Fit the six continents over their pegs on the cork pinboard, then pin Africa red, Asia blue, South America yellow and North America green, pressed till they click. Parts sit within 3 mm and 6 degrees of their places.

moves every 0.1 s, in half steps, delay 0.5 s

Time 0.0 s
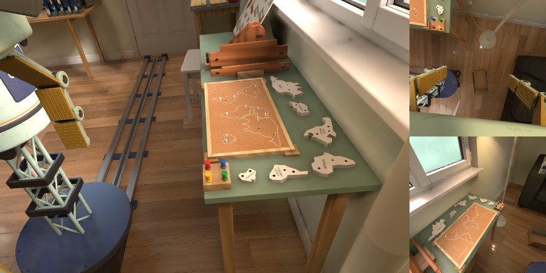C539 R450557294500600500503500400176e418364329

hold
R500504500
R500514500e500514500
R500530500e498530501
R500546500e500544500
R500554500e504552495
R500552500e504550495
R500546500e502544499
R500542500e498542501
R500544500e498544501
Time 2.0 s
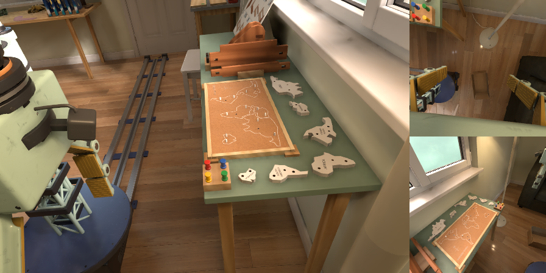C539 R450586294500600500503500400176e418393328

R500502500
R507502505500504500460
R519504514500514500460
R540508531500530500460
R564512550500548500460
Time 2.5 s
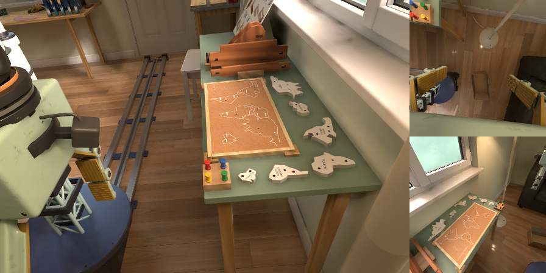C539 R450587294500600500503500400176e417394329

R584516566500562500460
R589516572500566500460
R589518570500566500460
R588516568501564497460
R588516568501564497460
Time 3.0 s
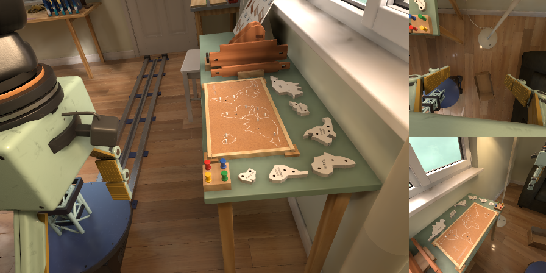C539 R458588300500600500482500402149e423396333

R586516569503566496465
R590516569503566496500
R589516567501566497500
R589516570501566497500
R589518570502566495500
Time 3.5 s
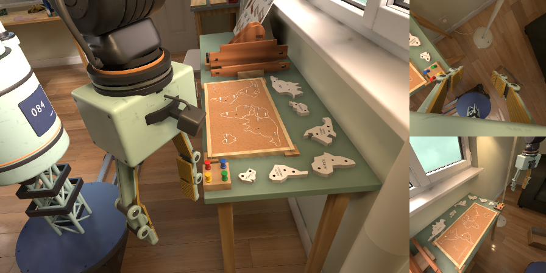C539 R481592318499600499430498429077e440401346

R589516570502566495500
R589516572503568496500
R591518571501570497500
R587518567501570497500
R574516555500564496500
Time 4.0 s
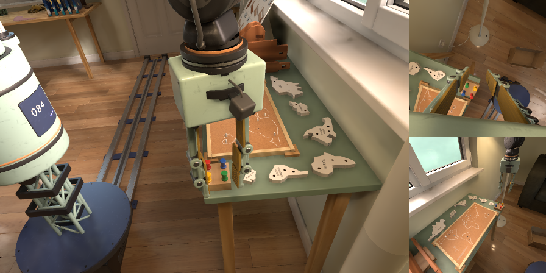C539 R504596336499600499402498482056e454408360

R555514543502556495500
R532510526502540495500
R516506512503526496500
R505502504
R500502500501504497500
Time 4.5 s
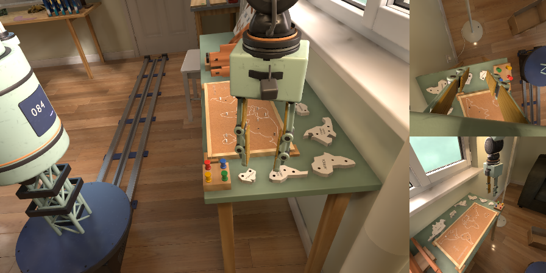C539 R526601354498600499409499542056e466417374

R499502498
hold
hold
hold
R506500499
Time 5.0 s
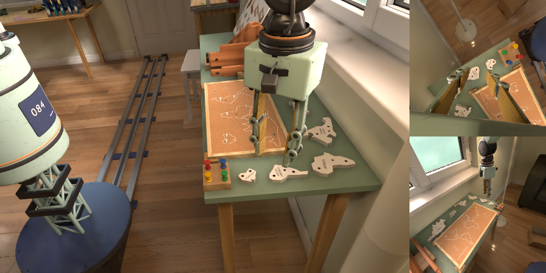C539 R530602358500600500421500561056e469419376

R512500498
R514510497
R511522496
R506538499
R503548501
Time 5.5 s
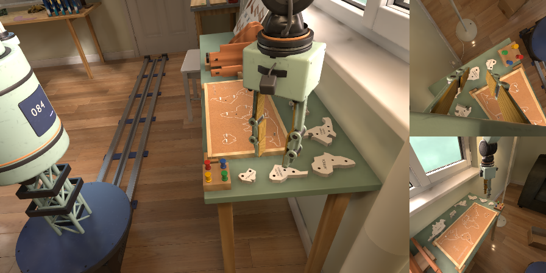C539 R530602358500600500421500561056e469419376

R500552500
R500552500
R500540500
R500532500
R500520500
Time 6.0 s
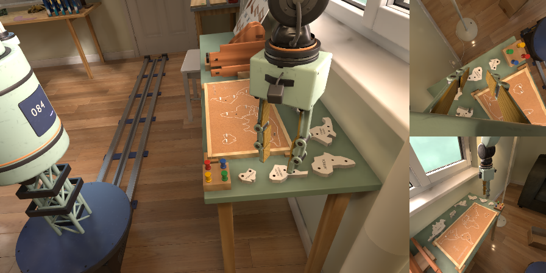C539 R533609357499600500421500561056e472425375

R500514500
R500508500
R500506500
hold
R500500500500502500460
